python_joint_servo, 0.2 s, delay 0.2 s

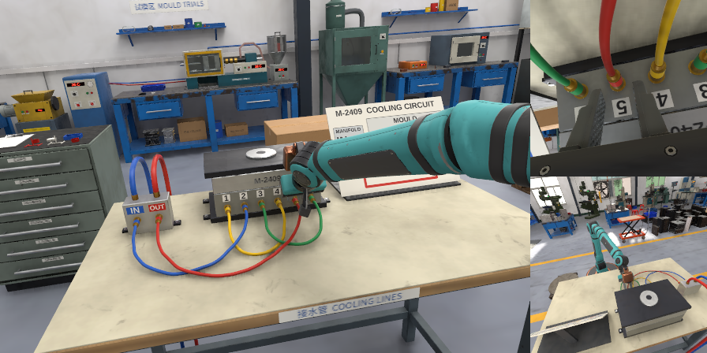R joints -14 7 103 -33 27 43, 863 142 925, 74 -7 -67, 9 100 0, 30. Camera -11 447 1344, 91 -22 -36, -27 -96 -7
arm.servo_j([-0.243, 0.130, 1.790, -0.569, 0.473, 0.744])
arm.gripper.move(0.030)

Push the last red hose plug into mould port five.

arm.servo_j([-0.372, 0.047, 1.751, -0.540, 0.675, 0.773])
